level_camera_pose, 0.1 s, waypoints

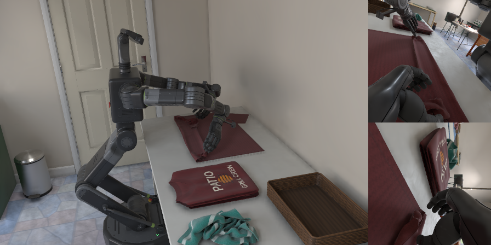R 68 812 1625, -65 75 -13, 19 -1 -98, 56, tips 15 11 125, 21 82 125, 4 82 126, -13 82 122, -27 85 109. L 23 786 2083, -80 58 -15, -19 0 98, 63, tips 15 -8 124, 21 -86 125, 4 -85 125, -12 -86 122, -27 -87 110. Base. Camera 1667, -2 38 93, 100 7 0
R517703656435575487519499402056t500500500i500500500m500500500r500500500l500500500 L506697771420558485481500598063t500500500i500500500m500500500r500500500l500500500 B500500500

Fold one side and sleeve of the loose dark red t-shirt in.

R518696657438578487519499402056t500499499m500501500r500500501l500499500 L507689773431571486480500598063
